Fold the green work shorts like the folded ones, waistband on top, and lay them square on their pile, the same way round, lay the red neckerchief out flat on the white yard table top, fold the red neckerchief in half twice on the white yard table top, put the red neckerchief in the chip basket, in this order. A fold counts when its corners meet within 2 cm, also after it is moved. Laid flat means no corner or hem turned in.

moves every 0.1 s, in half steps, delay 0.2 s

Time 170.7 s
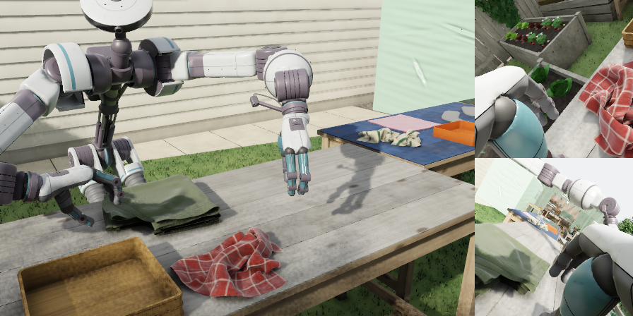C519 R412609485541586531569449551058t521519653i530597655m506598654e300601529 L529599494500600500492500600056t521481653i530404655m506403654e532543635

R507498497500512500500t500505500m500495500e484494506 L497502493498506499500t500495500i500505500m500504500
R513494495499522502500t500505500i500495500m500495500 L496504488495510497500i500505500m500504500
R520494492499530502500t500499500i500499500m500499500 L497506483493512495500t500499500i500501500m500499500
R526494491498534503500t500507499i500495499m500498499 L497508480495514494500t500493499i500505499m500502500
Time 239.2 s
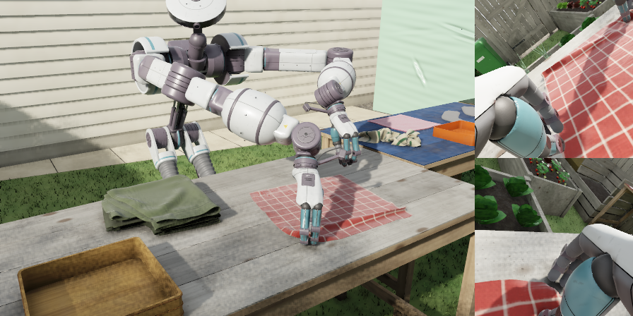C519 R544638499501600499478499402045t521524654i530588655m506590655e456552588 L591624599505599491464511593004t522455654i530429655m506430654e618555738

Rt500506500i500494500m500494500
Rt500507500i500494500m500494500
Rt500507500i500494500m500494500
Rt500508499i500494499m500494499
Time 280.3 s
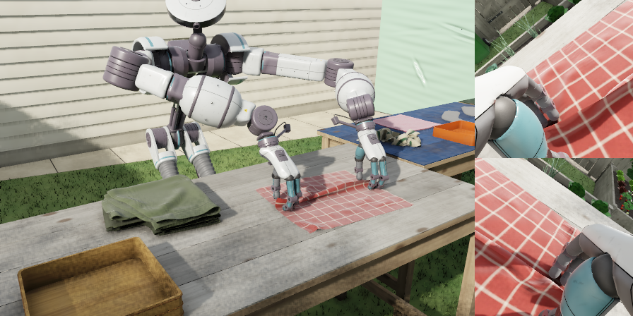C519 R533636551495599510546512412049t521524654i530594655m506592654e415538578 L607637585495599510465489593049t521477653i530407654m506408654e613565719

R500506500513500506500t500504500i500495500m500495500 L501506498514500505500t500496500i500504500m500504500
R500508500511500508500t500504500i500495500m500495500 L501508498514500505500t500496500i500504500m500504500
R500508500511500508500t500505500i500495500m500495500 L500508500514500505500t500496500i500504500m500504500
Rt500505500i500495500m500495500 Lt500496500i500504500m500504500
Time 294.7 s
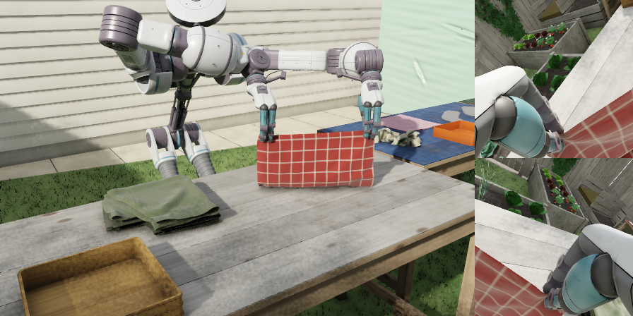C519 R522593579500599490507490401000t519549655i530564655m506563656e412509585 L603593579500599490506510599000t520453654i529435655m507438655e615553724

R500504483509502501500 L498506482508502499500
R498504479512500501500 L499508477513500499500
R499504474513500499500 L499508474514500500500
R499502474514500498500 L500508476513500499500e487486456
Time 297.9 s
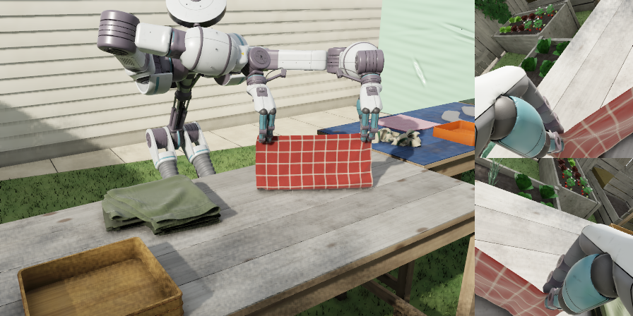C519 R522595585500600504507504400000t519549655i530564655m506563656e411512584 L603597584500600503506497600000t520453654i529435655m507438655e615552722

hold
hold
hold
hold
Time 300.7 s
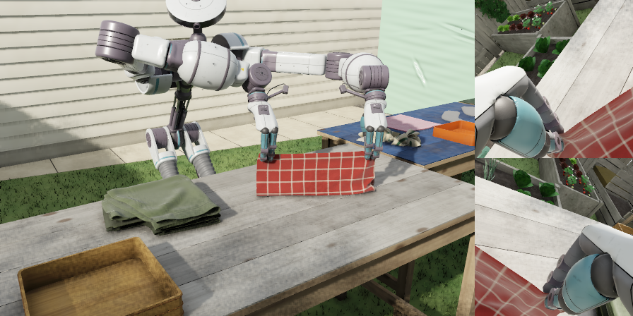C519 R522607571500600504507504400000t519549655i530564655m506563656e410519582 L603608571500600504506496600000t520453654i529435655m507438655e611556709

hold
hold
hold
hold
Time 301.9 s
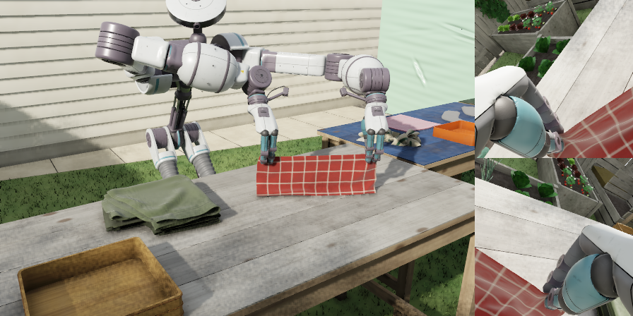C519 R522609569500600503506503400000t519549655i530564655m506563656e410520581 L603611568500600503506497600000t520453654i529435655m507438655e610557707

R498544457e503522495 L500542458498498499500e482512463
R500548456497500500500e505522496 L501544457e479518463
R500550456496498499500e506526495 L500548456496500499500e478524458
R498552457496498499500e506530495 L501550457
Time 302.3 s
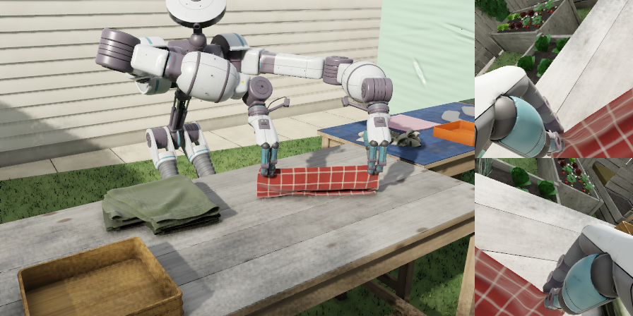C519 R522617561500600504506503400000t519549655i530564655m506563656e410525580 L603618560500600503505497600000t520453654i529435655m507438655e607560700

R498550457496500499500e506530495 L500548458
R499546463e508526496 L501542461497500498500
R499540467 L500536468
R499534474498500499500 L500532476497500500500
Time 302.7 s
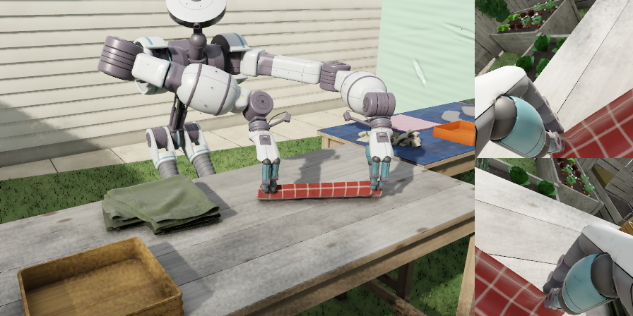C519 R522627552500600501506501400000t519549655i530564655m506563656e411531579 L603628552500600502506498600000t520453654i529435655m507438655e602565691

R501520481 L503518482497500500500
R500514490 L503512490
hold
L501502498
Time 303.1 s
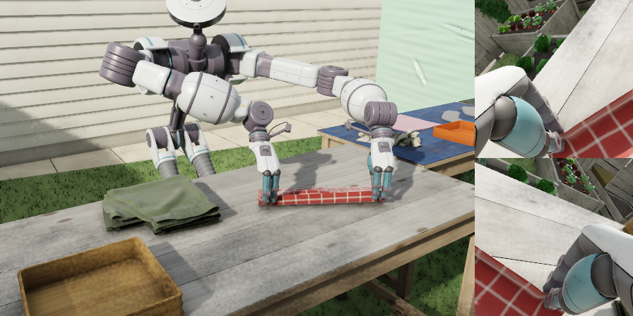C519 R522633547500600501506501400000t519549655i530564655m506563656e412535579 L602633547500600500506500600000t520453654i529435655m507438655e598568686

R500498500
hold
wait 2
R501494506497498500500 L501494506
R501488508 L501488508
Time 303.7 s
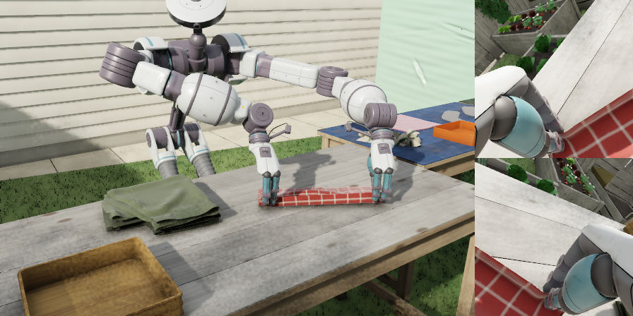C519 R522634547500600500506500400000t519549655i530564655m506563656e412536579 L603634546500600500506500600000t520453654i529435655m507438655e598569686

R501480513 L501478513
R500470517 L499470519
R500462524 L500462524
R500456532e497470505 L500456532
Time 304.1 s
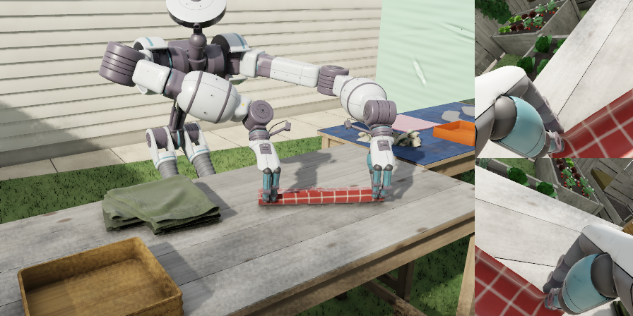C519 R522631549500600499507499400000t519549655i530564655m506563656e412534579 L603631548500600500506500600000t520453654i529435655m507438655e599568687

R499452536e500460507 L501450537
R500448542e495464507 L500448542
R500448544e494472505 L500450544
R500450544e498472506 L500452544
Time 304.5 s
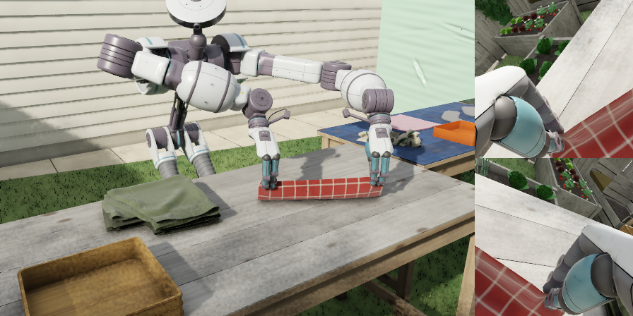C519 R522622555501600499507499400000t519549655i530564655m506563656e411529580 L603622554500600500506500600000t520453654i529435655m507438655e603564694

R500452542e500470507 L500454542
R500454534e498470506 L501454537e518474537
R499462529 L500460532e514476529
R501466523 L498464523
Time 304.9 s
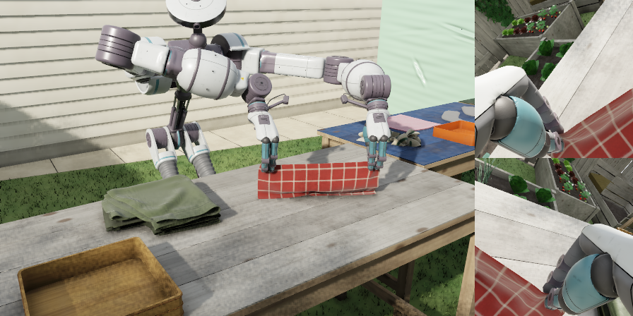C519 R522612564501600499507499400000t519549655i530564655m506563656e410523581 L603613563500600500505500600000t520453654i529435655m507438655e608560703

R500478517 L500478517
R500486510 L500484510
R500492503
hold
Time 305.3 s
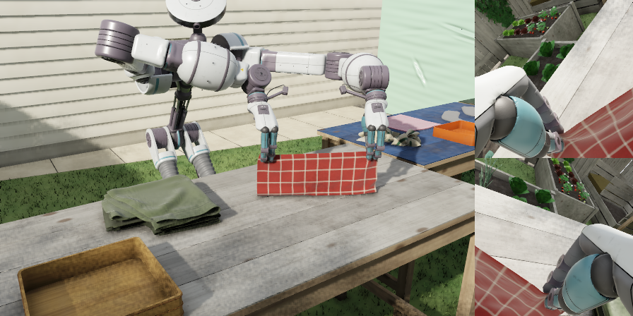C519 R522606568500600499507499400000t519549655i530564655m506563656e410519582 L603607567500600500505500600000t520453654i529435655m507438655e610556708

hold
hold
hold
hold
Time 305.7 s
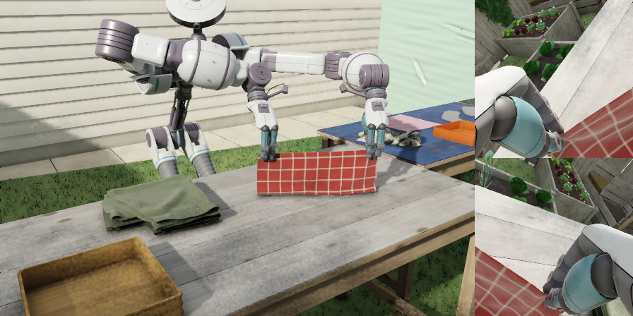C519 R522605568500600499507499400000t519549655i530564655m506563656e410519582 L603606568500600500506500600000t520453654i529435655m507438655e611556708

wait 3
R499502494502500501500 L501500496
R500502490 L500502490
R498506482 L499506480
R499510474 L499512474
R499518470 L499516470
R499522470e500510497 L502522470
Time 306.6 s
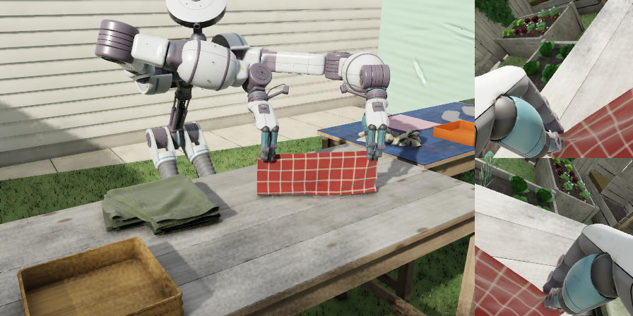C519 R522606567500600500507500400000t519549655i530564655m506563656e409519582 L603607566500600500506500600000t520453654i529435655m507438655e610556706

R499528470e502514497 L500528468
R500532468e501518496 L502532470
R499536470e501518496 L501532471
R498532472 L502530472
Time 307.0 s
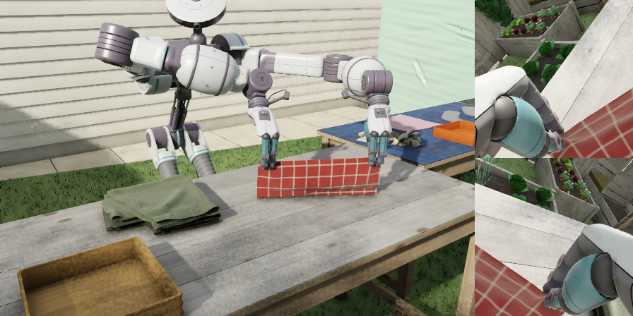C519 R522610560500600500507500400000t519549655i530564655m506563656e409522581 L603611560500600500506500600000t520453654i529435655m507438655e607558700

R498528479500500500500 L499526477
R498524482 L500522483
R499516487 L501514488
R500512493 L501510491
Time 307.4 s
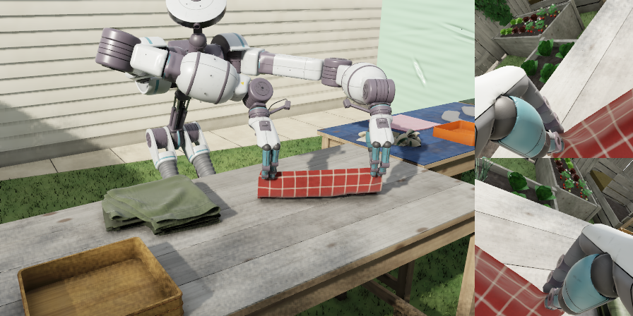C519 R522616555499600500507500400000t519549655i530564655m506563656e410525580 L602617554500600500506500600000t520453654i529435655m507438655e604561694

L501504496
R498502499
hold
hold
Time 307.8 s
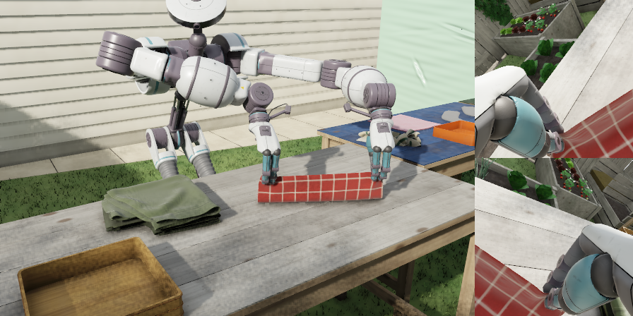C519 R522619553499600500507500400000t519549655i530564655m506563656e410527580 L603619552500600500506500600000t520453654i529435655m507438655e603562692

R500500500
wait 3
R501502498 L501504498
R501508496 L501508496498502499500
R500514490 L501514491
R499522487 L502518487
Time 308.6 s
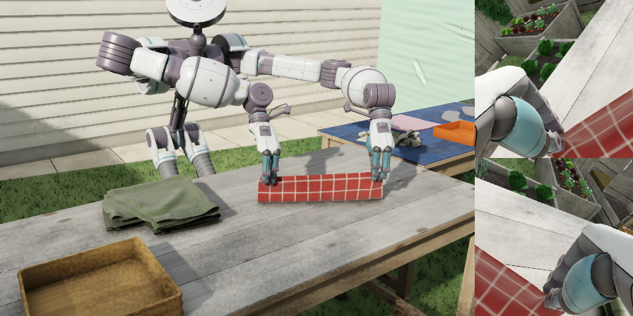C519 R522619553500600500507500400000t519549655i530564655m506563656e410527580 L603619552500600500506500600000t520453654i529435655m507438655e603562692

R499526484 L500526483e489504477
R498532482 L499532480
R499534480e507516497 L499534480
R499538480e507516497 L502536480
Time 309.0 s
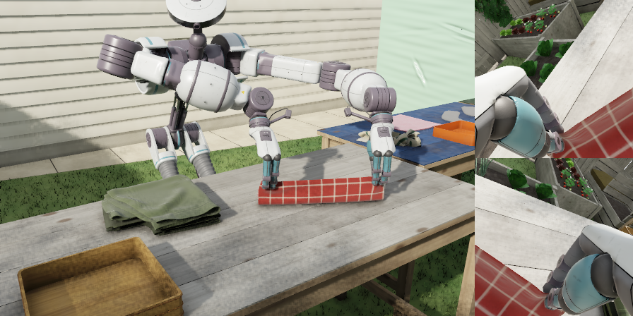C519 R522623551499600500506500400000t519549655i530564655m506563656e411530579 L603623550500600499506501600000t520453654i529435655m507438655e601564690

R499536480e505520496 L501536481
R498536482e505518496 L500536483
R498534486 L500532486
R500526490 L501524488
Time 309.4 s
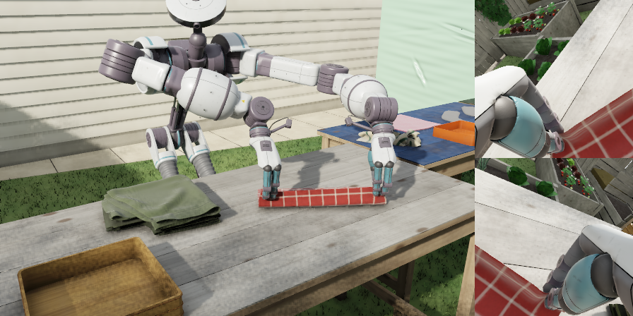C519 R522630547500600500506500400000t519549655i530564655m506563656e412533579 L603630546500600499507501600000t520453654i529435655m507438655e598567685

R500518493 L502518494
R501512496 L502512497
L501506498
hold
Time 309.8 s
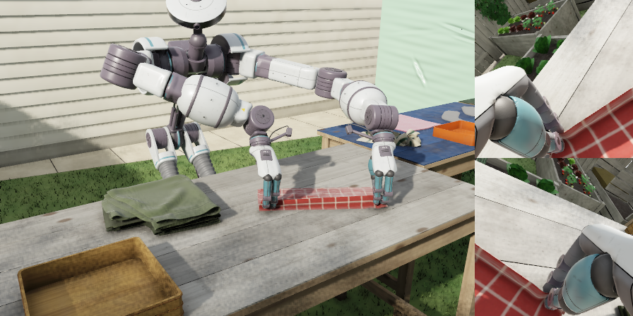C519 R522635544500600500506500400000t519549655i530564655m506563656e413537578 L603635543500600499506501600000t520453654i529435655m507438655e596570683

hold
hold
Rt505532487i499483492m501491494 L500498500503500500500t504469487i500517492m499508495
R498500499501500498500t503510495i500504499m500506498 L500498497t502489495i501499499m499494499
R498498496t502485498i500518500m500519499 L499496494502498501500t501514499i501481500m499481500
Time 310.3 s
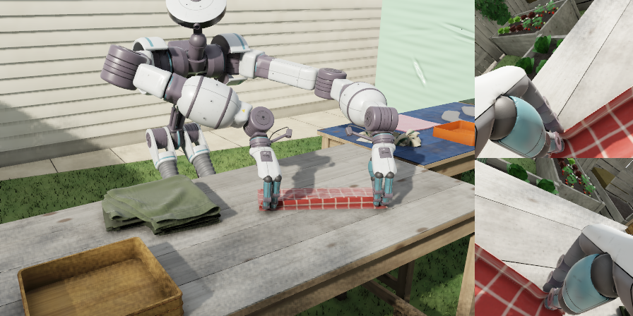C519 R522636544500600500506500400000t519549655i530564655m506563656e413537578 L603636543500600499506501600000t520453654i529435655m507438655e596570682

R497498493t502479500i500523500m500524500 L499498494t501523500i501476500m500475500
R500496493t501471500i500520499m500520500 L500496493t500527500i501476499m500479499
R502496494t500484500i500513500m500512500 L500498493t500514500i501488500m500487500
R502496494i500505500m500504500 L500496493i500497500
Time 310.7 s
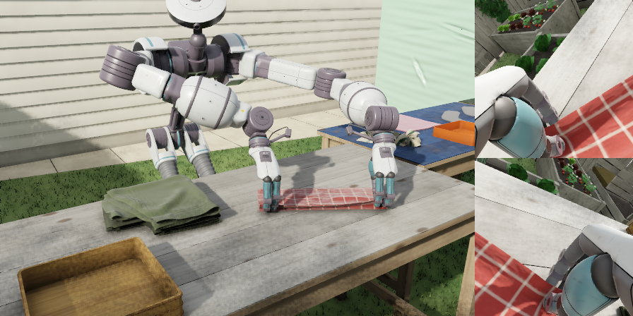C519 R521636543500600501506501400018t521540653i530579655m506580655e412537578 L603635543500600501505499600020t521461653i529420655m506422655e595570681

R500498493t500499500 L500498493
R501496491 L499496492t500499500
R501496491t500501500 L499496492
R500492493 L499492492
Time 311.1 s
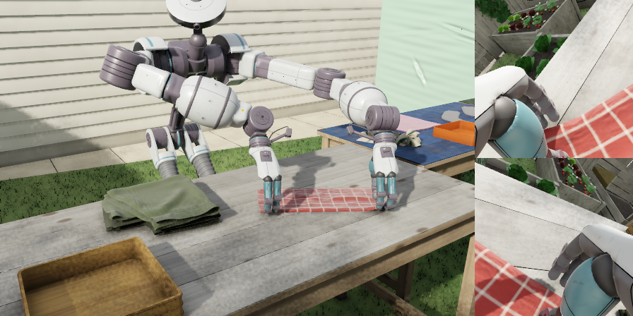C519 R522635542500600501507501400046t521524653i530591655m506591655e412537578 L603635541500600501505499600046t521476653i530409655m506409655e594570679

R499488494 L500488493
R499478494e499484502 L499478494
R500468497e499480502 L500468497
R500454500e492474504 L502454501
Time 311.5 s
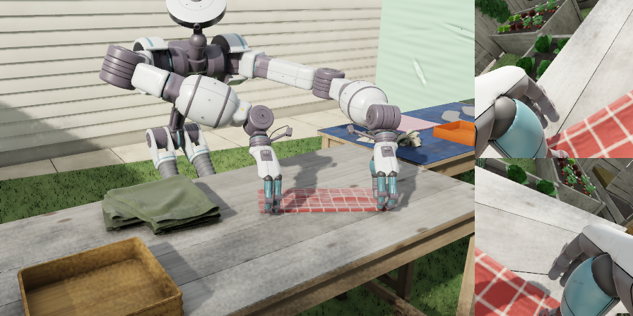C519 R522634540500600501506501400045t522525653i530591655m506591655e412537578 L603633540500600501505499600045t521475653i530409655m506409655e592569678

R499444504e489468505 L501444506
R498434513 L500432514
R500426524 L499426526
R499428543 L502428543e536460543
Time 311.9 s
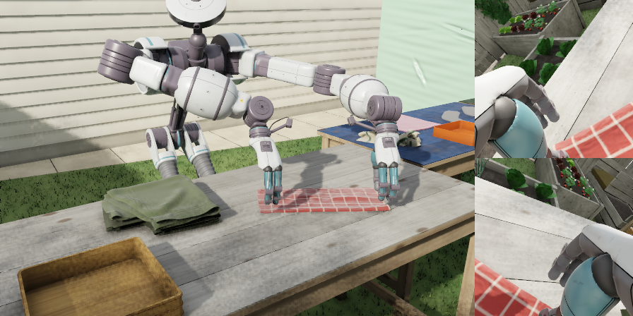C519 R522626540500600501506501400045t522525653i530591655m506591655e411532579 L603625540500600501505499600045t521475653i530409655m506409655e593565678

R502430556 L501432557
R501442567499500502500e496460509 L500440566
R502452573e500458510 L501450572
R502466570 L500466569
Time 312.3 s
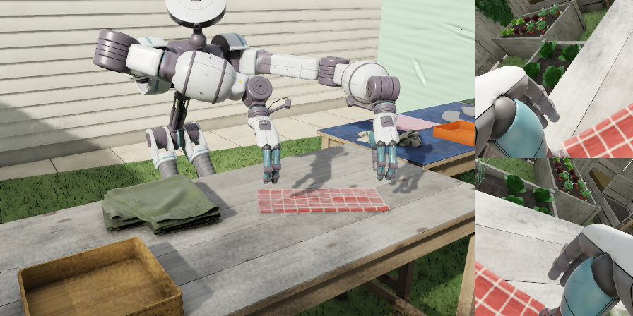C519 R521611548501600500507500400045t521525653i530591655m506591655e408525580 L603611547501600500505500600045t521475653i530409655m506409655e600558687

R502474563 L499476563
R501488547 L498488548
R500492532 L500492532
R500498514 L501498516
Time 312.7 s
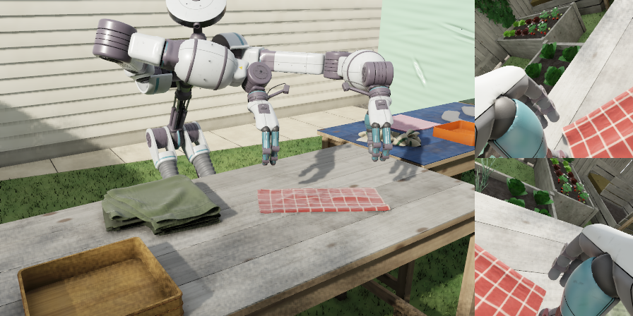C519 R522603562501600499506499400045t521525653i530591655m506591655e408518582 L603603561501600500505500600045t521475653i530409655m506409655e608554701

hold
hold
hold
hold
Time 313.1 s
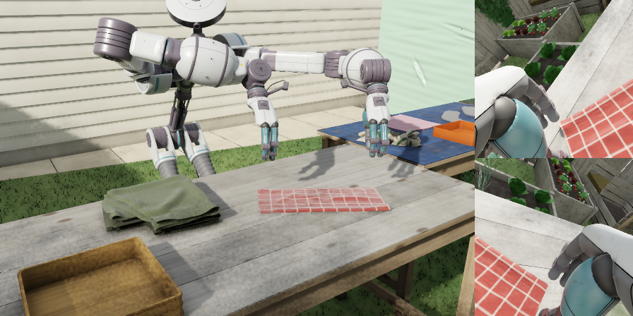C519 R522602566500600500506500400045t521525653i530591655m506591655e408518582 L603602565500600500505500600045t521475653i530409655m506409655e609554705

R503500492500496500500t500496500i500504500m500504500 L497500508500498500500t500504500i500497500m500497500
R506500482500490500500t500493500i500507500m500507500 L492500514500494500500t500507500i500493500m500493500
R507500476503484500500t500493500i500507500m500507500e488504499 L492500519500490500500t500507500
R510500475503480500500e486502500 L489500519500488500500
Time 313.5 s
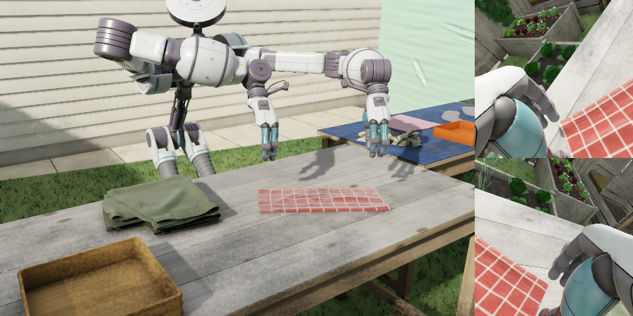C519 R522602565500600500507500400046t521525653i530591655m506591655e408518582 L602602565500600501505499600046t521475653i530409655m506408655e610554705

R511500474500478500500e486504500 L488500521500486500500i500498500e508488523
R512502472500476500500e487508498 L487500522502484501500
R514502470500476500500e490510497 L487500525502482501500
R516502470501474498500e485512497 L483504524502482501500
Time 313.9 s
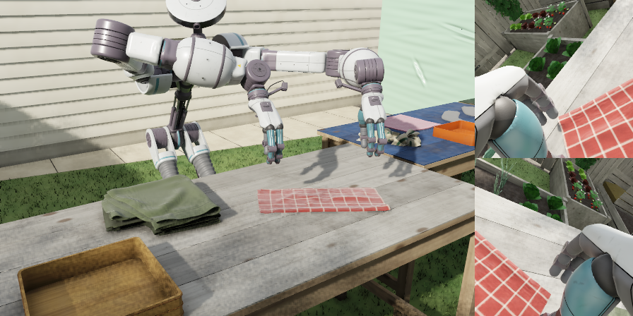C519 R524602560500600501520501402059t521518653i530598655m506598655e406518582 L600602569500600500497500600059t521482653i530402655m505402655e611553710

R519504469501472498500e488514496 L481506523503480500500
R520504468501470498500e492512497 L479506522503480500500
R522508469502468501500 L477506523503478500500
R524508470502468501500 L477508523502478501500
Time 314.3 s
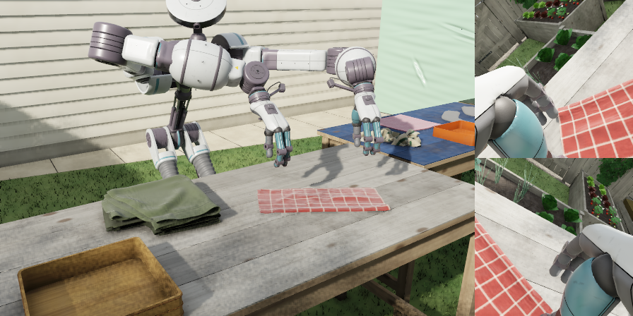C519 R527603555499600502538502407060t521518653i530598655m506598655e404521581 L597603574500600501484499599060t521482653i530402655m505402655e613551714

R527508472500466500500 L475508521502478501500
R530510472501466498500 L473510520502476501500
R530512472501464498500 L469512520503476500500
R530514475503464500500 L468512517503476500500
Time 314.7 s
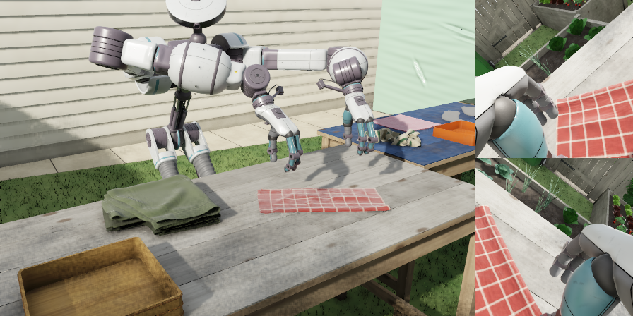C519 R532604549498600502558503418060t521518653i530598655m506598655e405524581 L593604579499600502469498595060t521482653i530402655m505402655e613551716

R531514478500464500500e521524495 L468514514504476501500
R534518480500464500500e525526496 L467516511503474502500
R534518483500464500500e530526496 L467518508502474501500
R533522484502464501500 L465522507502474501500e493502478
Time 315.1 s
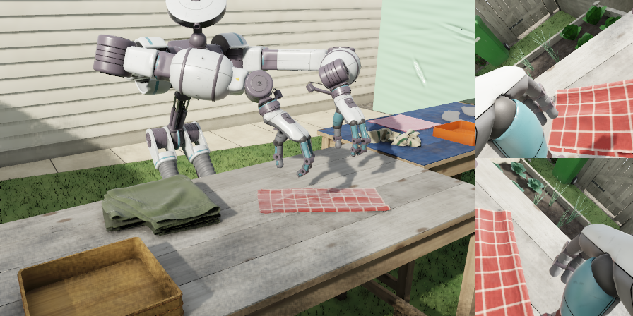C519 R538607544497600503576504435060t521518653i530598655m506598655e408529579 L587606582498600503453496588060t521482653i530402655m505402655e613551715

R534520487502464501500 L466522503503476500500e491498474
R534520490502464501500 L469520502503476500500
R532526493500464500500 L468524500502476501500
R532526493500464500500 L470526498502476501500
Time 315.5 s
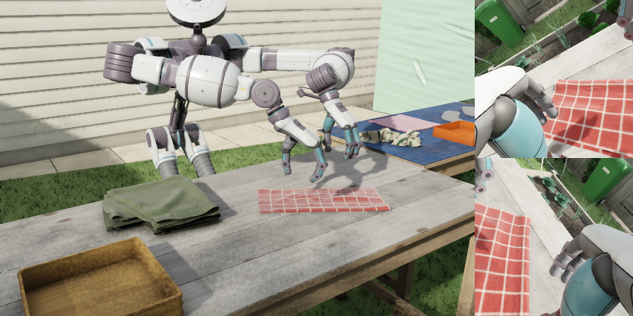C519 R545610540495600503590505457060t521518653i530598655m506598655e415535579 L580610584497600503438495578060t521482653i530402655m505402655e612551711

R530526496500466500500 L471526496502476501500
R528526498500468503500 L472526495502476501500
R527526500499470502500 L475526494502476501500
R526526501499472502500 L476526493502476501500e482506460
